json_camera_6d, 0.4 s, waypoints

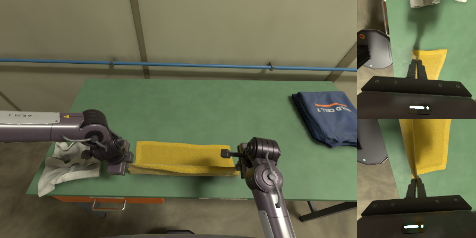R 231 183 664, 0 46 89, 3 -89 46, 4. L -199 173 670, 1 47 89, 3 -88 46, 4. Base. Head 0 52. Camera 1559, 0 -61 -79
{"right": {"position": [0.231, 0.183, 0.664], "rotation": [-1.000, -0.022, 0.013, 0.026, -0.887, 0.461], "gripper": 0.004}, "left": {"position": [-0.199, 0.173, 0.670], "rotation": [-1.000, -0.023, 0.019, 0.029, -0.885, 0.465], "gripper": 0.004}, "base": [0.000, 0.000, 0.000], "head": [0.000, 0.907]}

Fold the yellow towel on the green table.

{"right": {"position": [0.232, 0.160, 0.699], "rotation": [-1.000, -0.016, 0.009, 0.019, -0.903, 0.430], "gripper": 0.000}, "left": {"position": [-0.197, 0.149, 0.708], "rotation": [-1.000, -0.017, 0.014, 0.021, -0.902, 0.432], "gripper": 0.000}, "base": [0.000, 0.000, 0.000], "head": [0.000, 0.907]}
